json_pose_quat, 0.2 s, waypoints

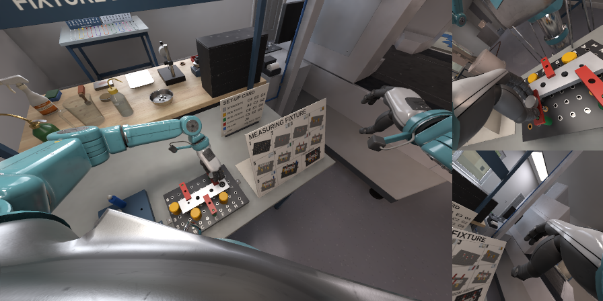R 502 -269 384, 56 0 -83, 83 0 56, 65, tips 15 6 125, 24 87 125, 7 87 126. L 367 147 98, 0 1 -100, 47 88 1, 30, tips 15 -24 124, 24 -69 125, 6 -70 125. Base. Head 14 53. Camera 97 18 659, 58 15 -80, 25 -97 0
{"right": {"position": [0.502, -0.269, 0.384], "rotation": [0.208, 0.676, 0.676, 0.207], "gripper": 0.065, "thumb": [0.015, 0.006, 0.125], "index": [0.024, 0.087, 0.125], "middle": [0.007, 0.087, 0.126]}, "left": {"position": [0.367, 0.147, 0.098], "rotation": [0.003, -0.240, -0.971, -0.006], "gripper": 0.030, "thumb": [0.015, -0.024, 0.124], "index": [0.024, -0.069, 0.125], "middle": [0.006, -0.070, 0.125]}, "base": [0.000, 0.000, 0.000], "head": [0.250, 0.933]}

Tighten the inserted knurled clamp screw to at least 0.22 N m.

{"right": {"position": [0.501, -0.269, 0.384], "rotation": [0.209, 0.676, 0.676, 0.207], "gripper": 0.066, "index": [0.024, 0.086, 0.125]}, "left": {"position": [0.367, 0.146, 0.098], "rotation": [0.002, -0.011, -1.000, -0.001], "gripper": 0.032, "thumb": [0.015, -0.023, 0.124], "index": [0.024, -0.070, 0.125]}}
